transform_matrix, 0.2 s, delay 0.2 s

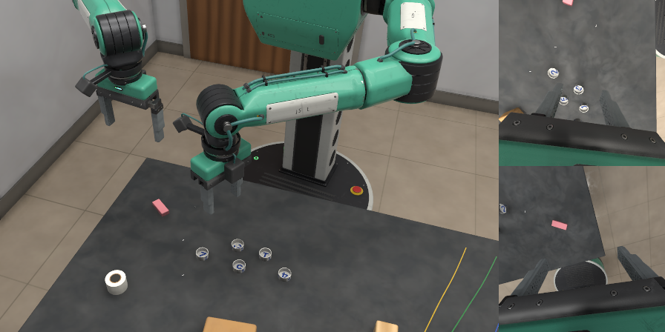R 693 -137 987, 0 0 -100, 0 -100 0, 110. L 728 83 911, 0 0 -100, -94 34 -1, 60. Camera 1351 430 1630, -68 -32 -67, -43 90 1
right matrix: 1.000 0.001 -0.002 0.693 0.001 -1.000 -0.001 -0.137 -0.002 0.001 -1.000 0.987; gripper: 0.110
left matrix: -0.339 -0.941 0.004 0.728 -0.941 0.339 -0.003 0.083 0.001 -0.005 -1.000 0.911; gripper: 0.060

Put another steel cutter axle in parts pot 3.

done
